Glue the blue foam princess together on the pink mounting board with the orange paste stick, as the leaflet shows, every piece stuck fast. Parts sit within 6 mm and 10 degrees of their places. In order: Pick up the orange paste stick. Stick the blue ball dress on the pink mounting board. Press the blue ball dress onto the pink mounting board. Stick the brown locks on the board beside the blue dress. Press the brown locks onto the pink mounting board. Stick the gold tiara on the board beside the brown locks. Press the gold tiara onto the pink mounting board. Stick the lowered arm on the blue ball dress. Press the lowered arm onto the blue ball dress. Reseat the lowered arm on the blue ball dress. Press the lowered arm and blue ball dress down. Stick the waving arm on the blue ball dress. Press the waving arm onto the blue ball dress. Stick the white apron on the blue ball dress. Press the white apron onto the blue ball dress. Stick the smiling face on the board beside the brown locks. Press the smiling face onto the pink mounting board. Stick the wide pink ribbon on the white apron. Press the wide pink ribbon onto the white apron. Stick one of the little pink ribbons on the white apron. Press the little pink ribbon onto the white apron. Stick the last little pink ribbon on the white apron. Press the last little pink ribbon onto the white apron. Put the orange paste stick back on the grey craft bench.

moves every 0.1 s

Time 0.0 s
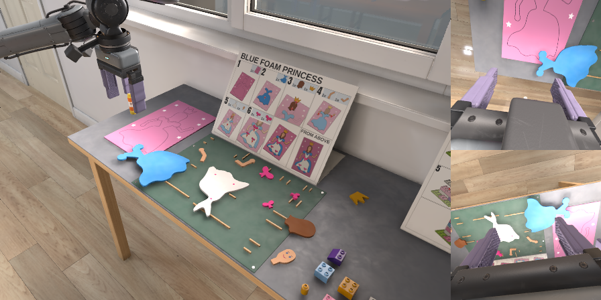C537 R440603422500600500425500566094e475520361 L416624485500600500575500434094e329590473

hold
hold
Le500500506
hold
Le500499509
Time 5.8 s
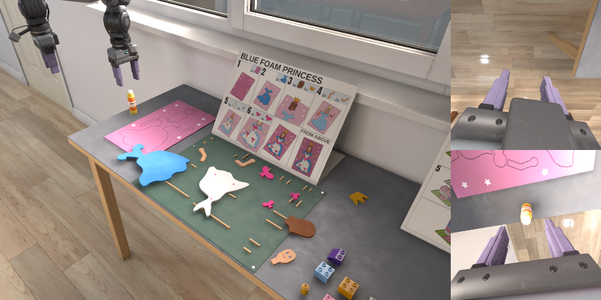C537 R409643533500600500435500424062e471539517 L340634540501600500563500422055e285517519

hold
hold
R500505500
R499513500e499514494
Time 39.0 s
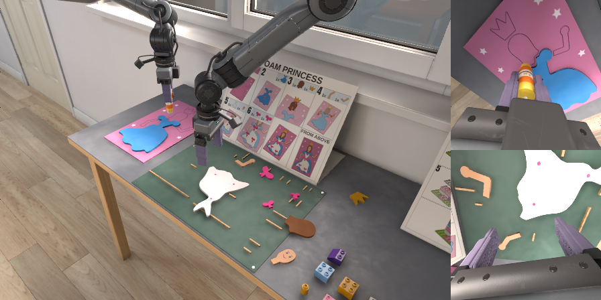C537 R490660443500600499460499408093e553542431 L449655520500600500498500400026e386558546

R543496460e506462453 L516513494
R544496459500499500500e503462461 L506513498
R544496459e500464466 L501509500
R544496459500499500500
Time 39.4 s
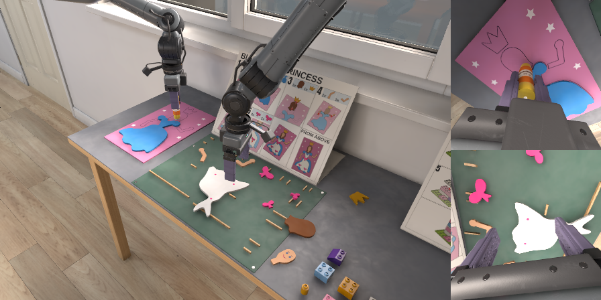C537 R509658425500600500461500408093e555526412 L454660518500600500498500400026e391560542

R544496459
R545496459500499500500
R544496459
R544496458500499500500
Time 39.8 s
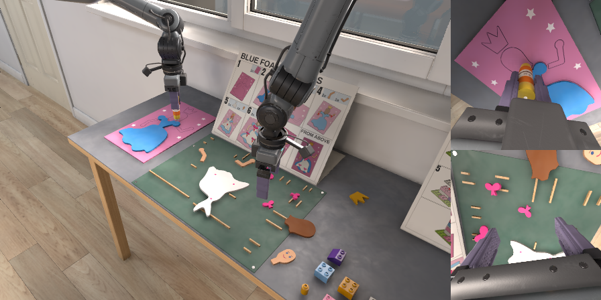C537 R526656409500600500463500407093e554514405 L453660518500600500498500400026e390560542

R542496461
R538496464
R527497474
R517498483500499500500
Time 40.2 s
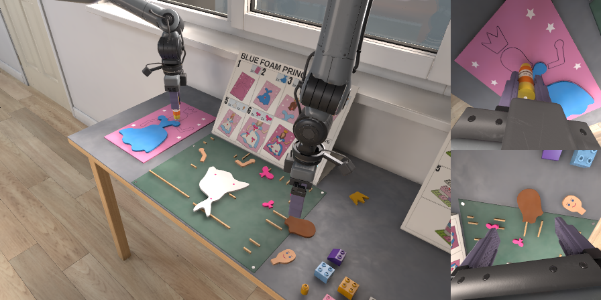C537 R545654392500600500463500407093e553510403 L454660518500600500498500400026e390560542

R508500493
R502500498500500500500
hold
hold
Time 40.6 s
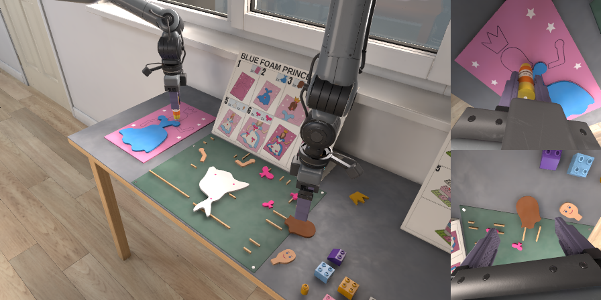C537 R547654390500600500464500407093e553510403 L453660518500600500498500400026e390560542

R501508499501500501470 L500502500
R501518498503500503500 L500504501
R501529497505500505500 L504503505
R502537495506500506500 L508503510
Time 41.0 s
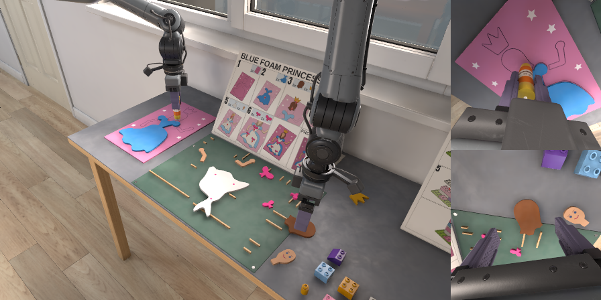C537 R547664389494600506464503407091e554519406 L454660519499600499498499400026e391560542

R502533497505500505500 L512503514
R500523498503500503500e494528503 L513503516
R500515499 L508503519
R500510500 L501503519
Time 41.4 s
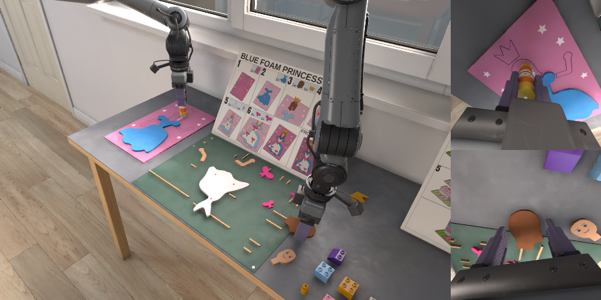C537 R548674388490599510464505407063e551533409 L459660525500600499498499400026e394559542

R500506502 L492503515
R499502501 L484503508
L481503498
L482503489
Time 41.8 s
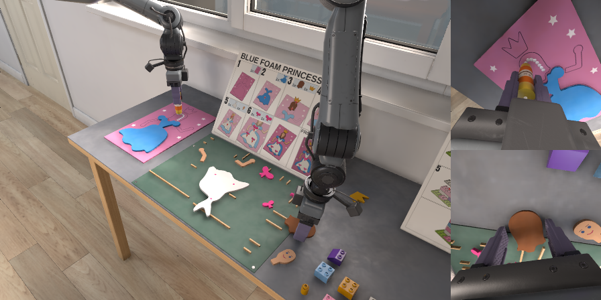C537 R547674388490599510464505407063e551535409 L454660528501600500498500400026e389559545

L484503484
L487503483
L494503483
L502503486
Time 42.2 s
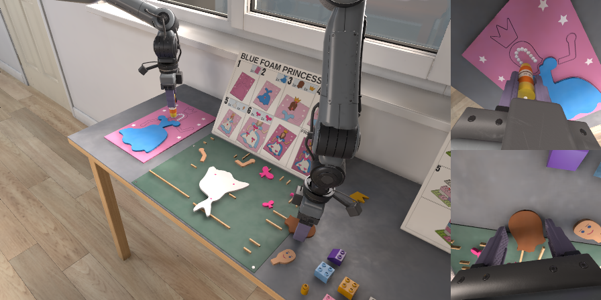C537 R547675389490599510464505407063e551535409 L450660522500600501498501400026e386560544

L508503496
L512503506
L513503512
L511503512e509495500
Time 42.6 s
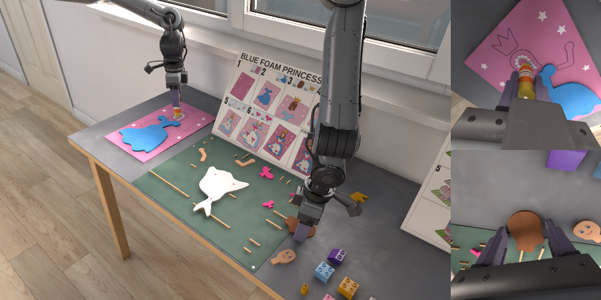C537 R547674388490599509464505407063e551535409 L454660524499600499498499400026e390560543

L506503508
hold
hold
R500500500500500500473
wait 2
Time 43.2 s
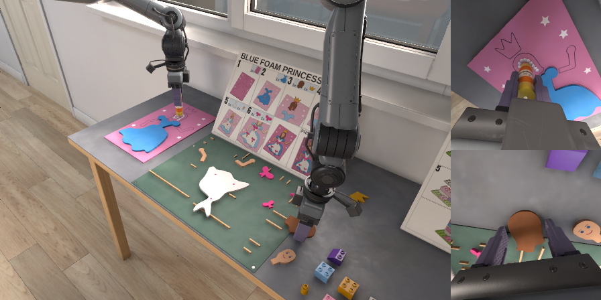C537 R547674388490599509464505407063e551535409 L455660525500600499498499400026e391559543

hold
hold
hold
R500499500 L500502501
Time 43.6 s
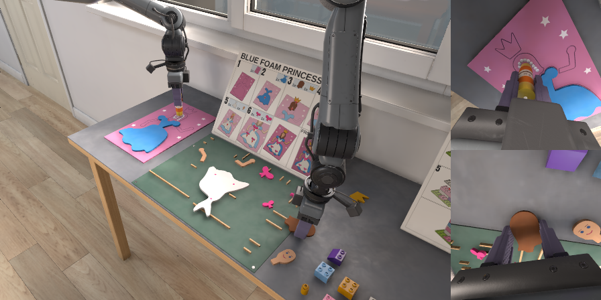C537 R547675388490599509464505407045e551535409 L455660525500600499498499400026e391559543

R501495500 L500496501
R502491499500500499500 L498490502
R502485498497500496500 L488486505
R502482497494500494500 L475487508
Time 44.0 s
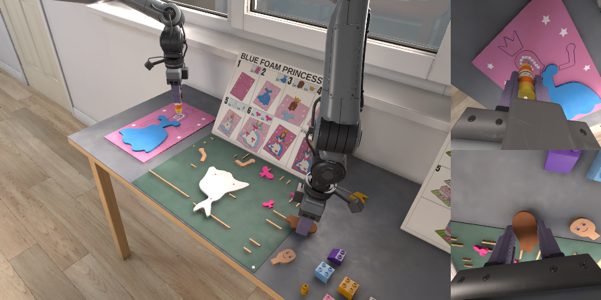C537 R548670388493599508464505407038e552530408 L453656526500600500498500400026e388557546

R501484498494499494500 L461491512
R501488499495499495500 L452494515
R500494500 L448495516
L447495516500500500500e448488513
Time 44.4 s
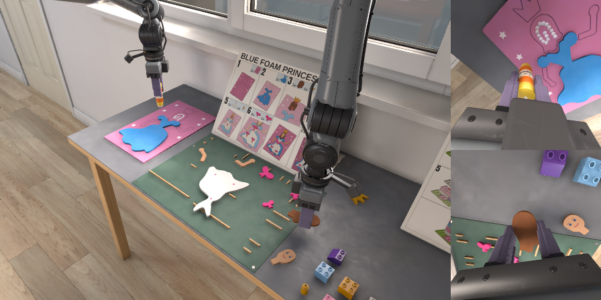C537 R548665387500600501465501406038e553522407 L434653532500600500498500400026e369555553

L446495516e448485510
L446495517e446485506
L446495517500500500500e446485501
L447496516e447484497
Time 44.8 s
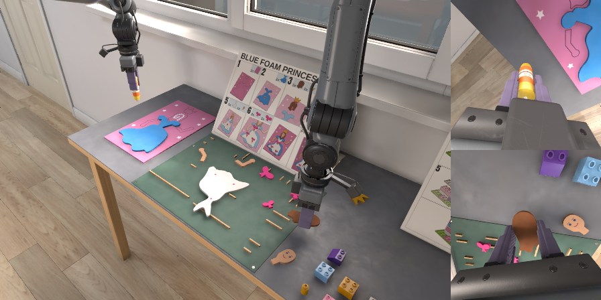C537 R548665387500600501465501406038e553523407 L410651539500600500498500400026e345548556

L450496515e451483494
L456496514e458484493
L468497510
L481498506
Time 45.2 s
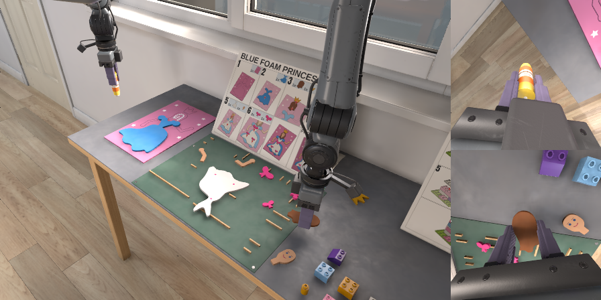C537 R548665387500600501465501406038e553523407 L391649545500600500498500400026e327542553

L492499503
hold
hold
hold
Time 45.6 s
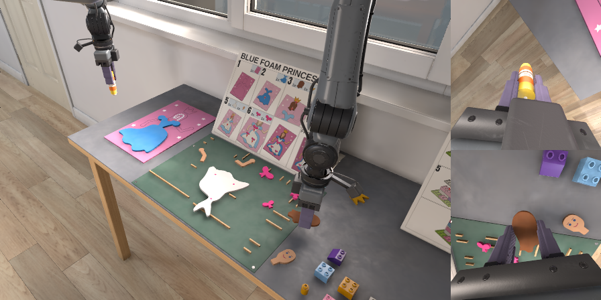C537 R548665387500600501465501406038e553523407 L389649546500600500498500400026e325541552

R495500506
R489501514499499500500
R480501528500494500500
R473502540500489500500
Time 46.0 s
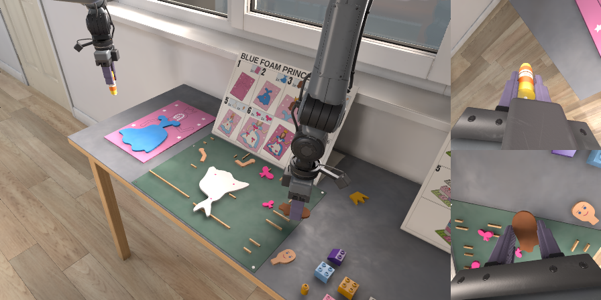C537 R544665393500600500469500405038e554522407 L389649546500600500498500400026e325541552

R468502547500487500500
R466502550500487500500
R465502550500487500500
R465502551500487500500
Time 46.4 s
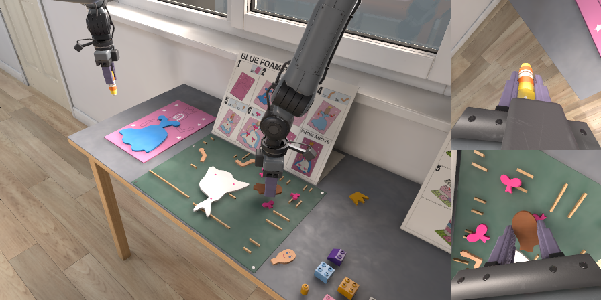C537 R529666415500600500488500401038e554524410 L389649546500600500498500400026e325541552

R465502550500488500500
R465502550500488501500
R465502551500487501500e499525524
R466501550500487500500e499525529
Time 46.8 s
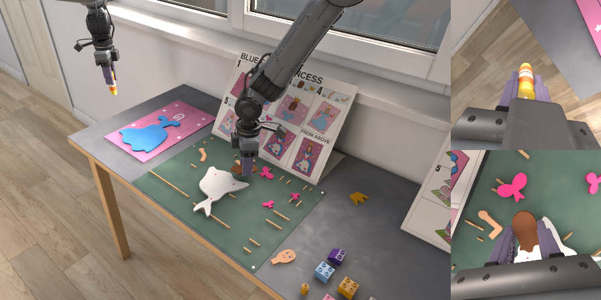C537 R514667437500600500507500400038e554533417 L389649546500600500498500400026e325541552

R465501551500488500500
R465502550500488500500
R465502550500488500500
R465502550500488500500
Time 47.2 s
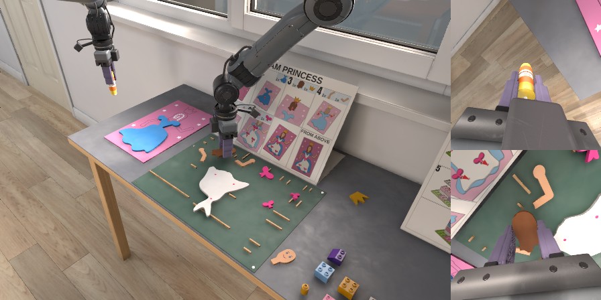C537 R497668462500600500528501404038e552546432 L389649546500600500498500400026e325541552

R465502551500487500500
R466502551500487500500
R466502550499488500500e476524550
R466501550499488500500e473521552
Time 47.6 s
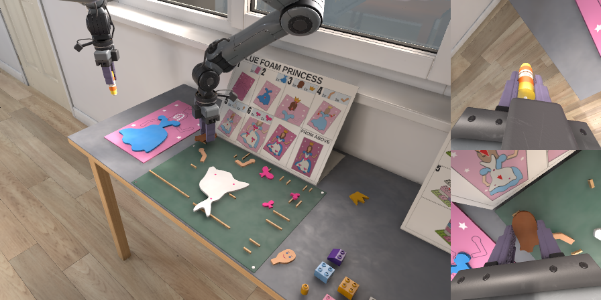C537 R482669484500600500546500411038e543558452 L389649546500600500498500400026e325541552

R465501551500488500500e470518549
R465502549500488500500
R465502549500487500500
R466501550500488500500
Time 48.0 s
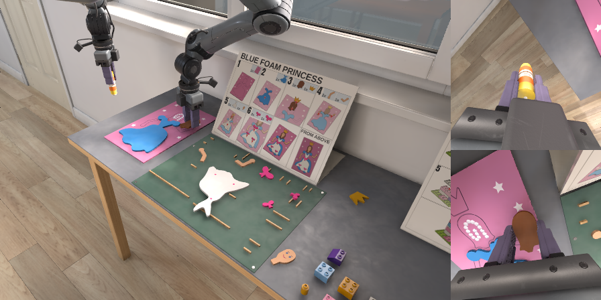C537 R466669506499600500562500422038e529565473 L389649546500600500498500400026e325541552

R467501548500488500500
R470501543500489500500
R478501531500492500500
R487500519501495500500
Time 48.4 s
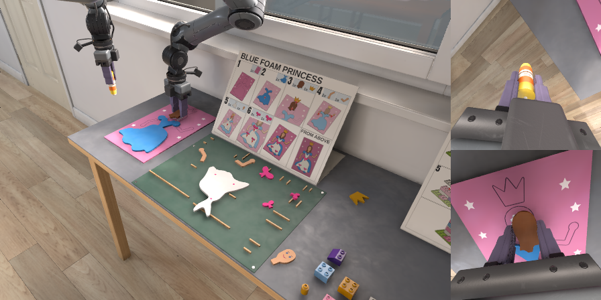C537 R455670523499600500573500431038e513566488 L389649546500600500498500400026e325541552

R495500508
R499500502
hold
hold
R501505500500501499500
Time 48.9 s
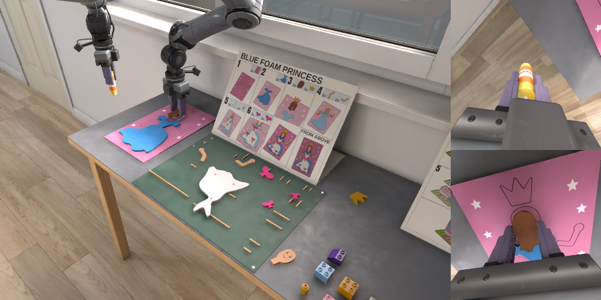C537 R454670524499600500573501432038e512566489 L389649546500600500498500400026e325541552

R501510500
R500511500
R500509500500500500522
hold
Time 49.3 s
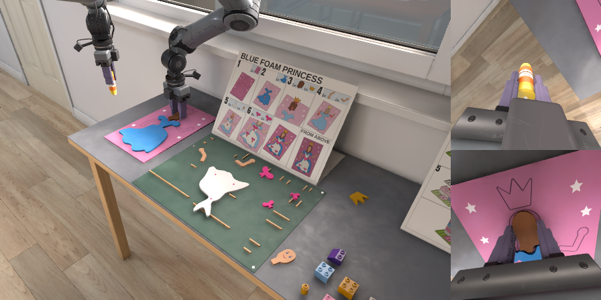C537 R454674524500600500573500432038e509568489 L389649546500600500498500400026e325541552

hold
hold
hold
R500500501
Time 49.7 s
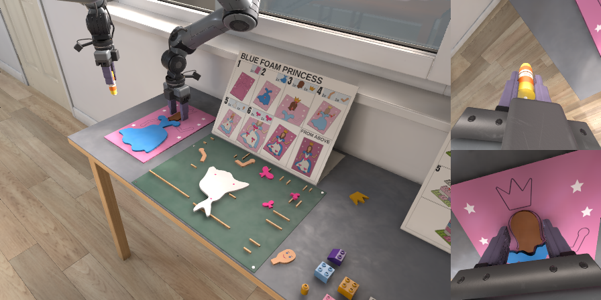C537 R454674524500600500573500432060e509568489 L389649546500600500498500400026e325541552

hold
hold
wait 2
R500499500
R500495500
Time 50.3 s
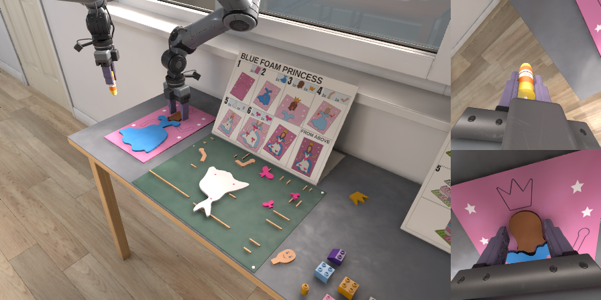C537 R454674524500600500573500432060e509568489 L389649546500600500498500400026e325541552

R499492501
R493494506
R486497511
R484500513
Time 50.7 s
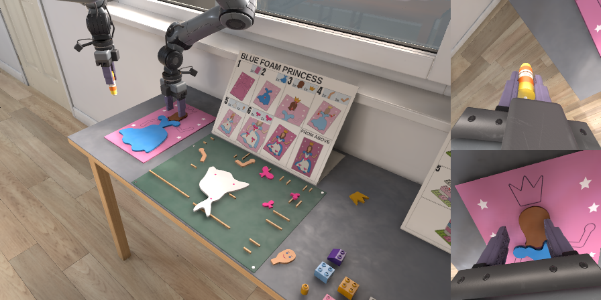C537 R451672527500600500573500432060e507567491 L389649546500600500498500400026e325541552

R487502511
R494504506
R498506501
hold
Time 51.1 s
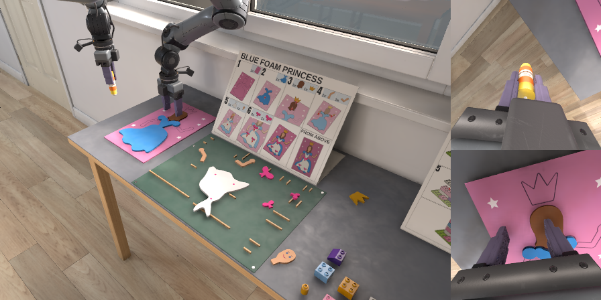C537 R448673530501600500573500432060e502568493 L389649546500600500498500400026e325541552

hold
hold
R500494499
R501486497500500500534 L501500499
R509480489 L508500498
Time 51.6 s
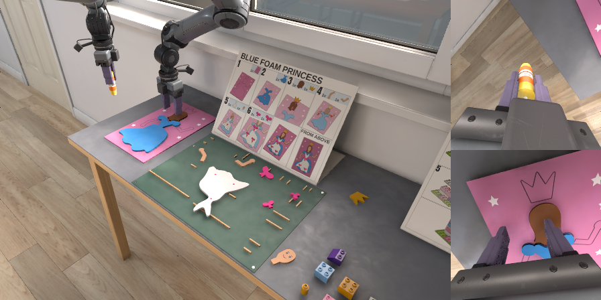C537 R448670529501600500573499432060e504567493 L389649546500600500498500400026e325541552

R519481479500501500500 L518501497
R531487467e541493480 L536503494
R538494458500501500500e545492472 L550503492
R541496453500502500500 L558503491
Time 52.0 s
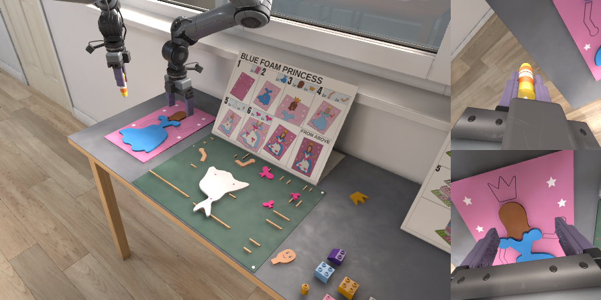C537 R460664516501600500572500431094e520564484 L403650544500600500498500400026e338546555

R541497452 L560504490
R540497453 L561504489e561513500
R540497453500501500500 L562504489e561510496
R540497453500502500500 L561504490e560508491
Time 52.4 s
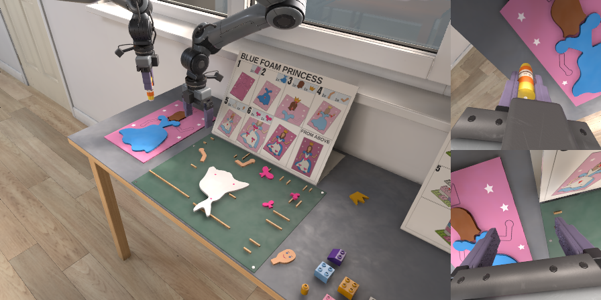C537 R475663498501600500571500430094e538558466 L426651540500600500498500400026e365552555

R540497453 L561504490e559507486
R540496454499501500500 L560504490e558505482
R540496453 L559504490e557503478
R540497453500502501500 L551506491
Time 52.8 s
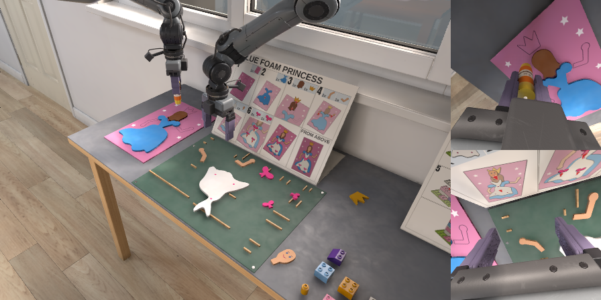C537 R495661474501600499570499428094e551547445 L456654535500600500498500400026e391554547

R540497453 L539509493
R539497453500501500500 L522513497
R539497454500501500500 L508514500
R539497454500502500500 L501509501
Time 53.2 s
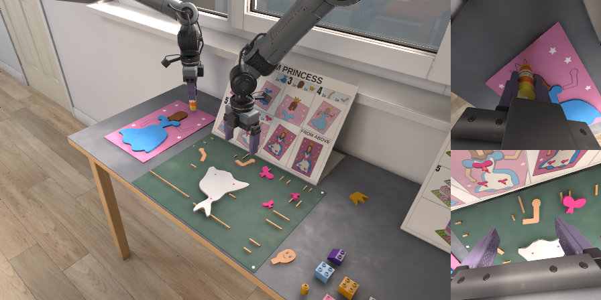C537 R511660456501600499568499427094e556533424 L468658533500600500498500400026e402556539

R540496453 L499503500
R541496453501501500500
R541497454501501500500
R540497454500501500500
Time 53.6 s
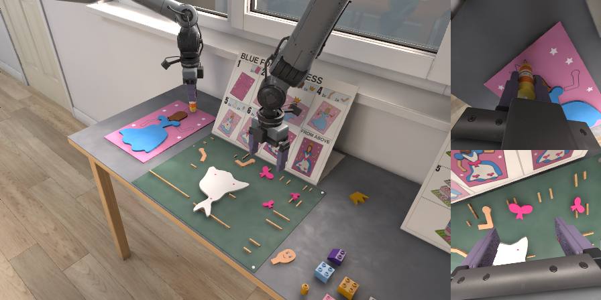C537 R530658433500600500567500425094e555519410 L467660533500600500498500400026e402556539

R540496454500502500500
R540496453
R540496452500501500500
R540496454500501500500
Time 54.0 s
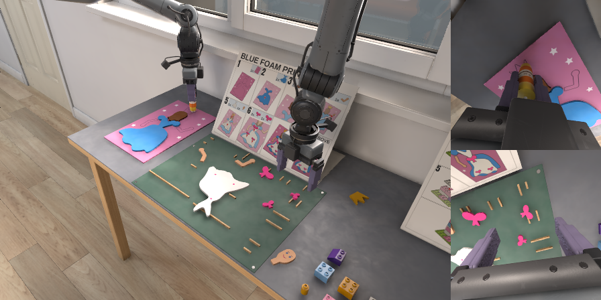C537 R548656412500600500565500424094e553511405 L467660533500600500498500400026e402556539

R541496456500502500500
R545497464
R548497477
R549498502500501499500
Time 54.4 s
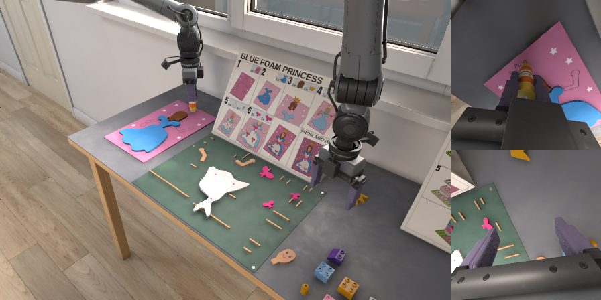C537 R568655397500600500564500423094e553510404 L467660533500600500498500400026e402556539

R548499523
R543500537
R537500539
R526500530
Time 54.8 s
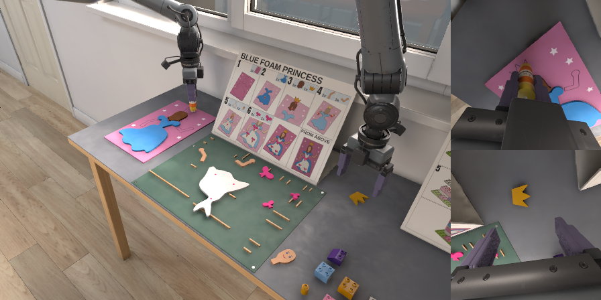C537 R585654408501600500563500422094e555515408 L467660533500600500498500400026e402556539

R516500519
R507500508
R502500502
hold
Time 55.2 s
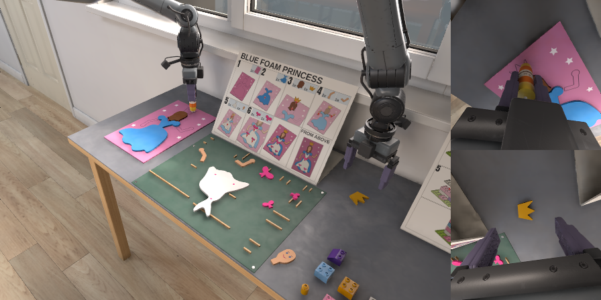C537 R591654415501600500563500422094e555517409 L467660533500600500498500400026e402556539

R500500501
hold
hold
R500502500500505500464 L501502500
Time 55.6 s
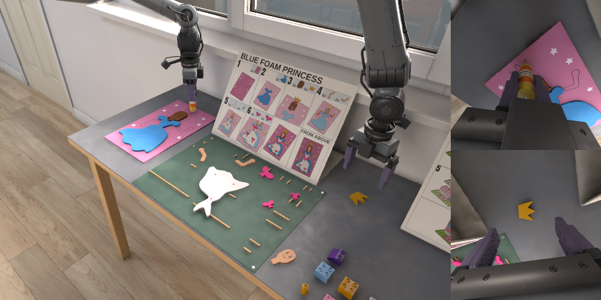C537 R591654415501600500562499422094e555517409 L467660533500600500498500400026e402556539

R501504499500512500500 L501504500
R501507499500521501500 L497504498
R501509499500530500500 L492503495
R501511498500536500500 L487503495
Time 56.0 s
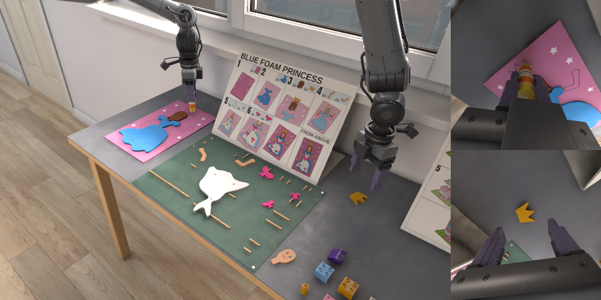C537 R592658415501600500530500404064e555520411 L466660532501600501498501400026e401556539

R500513497500540500500 L485503497
R502512498499541500500 L485503503
R501512499500541500500 L486503507
R501513498500541500500 L490503511
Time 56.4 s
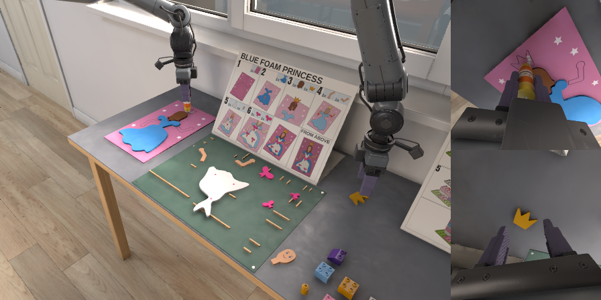C537 R592663414500600500468500405058e555525413 L461660534501600500498500400026e396557542

R501513498500540500500 L494503511
R502514500500534500500 L498503510
R501516500500526500500 L502503507
R500518500500514500500 L505503500
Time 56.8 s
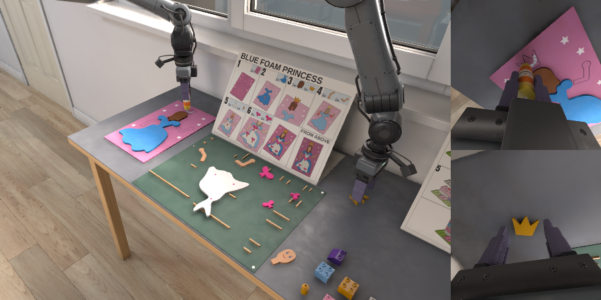C537 R593670414500600500430500429058e554533415 L461660536500600500498500400026e396556542

R500516499501505500500 L506503493
R500513500 L509503492
R501509498 L509503495
R500505499 L507503502
